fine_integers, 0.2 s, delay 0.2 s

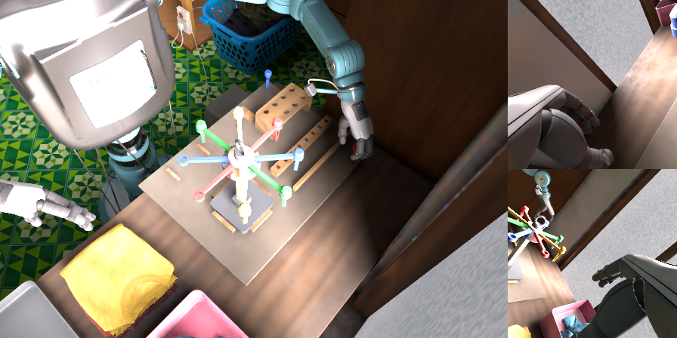R 447 -282 353, 26 22 -94, 72 61 34, 96, tips 15 -12 123, 21 106 124, 4 106 125. L 641 328 193, 1 0 -100, -98 22 -1, 36, tips 15 -21 125, 21 -72 125, 4 -73 125. Base. Camera 879 -238 991, -37 37 -85, 68 73 2
44720,-28238,35294,12467,26813,4699,9600,1504,-1202,12308,2120,10564,12425,408,10634,12532,64142,32764,19327,-19552,24473,-141,3644,1532,-2130,12452,2122,-7245,12509,366,-7303,12531,0,0,0

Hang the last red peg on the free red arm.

44741,-28245,35311,12465,26810,4687,9600,1500,-1198,12309,2123,10560,12426,403,10630,12534,62946,40826,13993,-22786,21541,22,3640,1556,-2118,12455,2119,-7251,12507,369,-7310,12528,2,-1,0
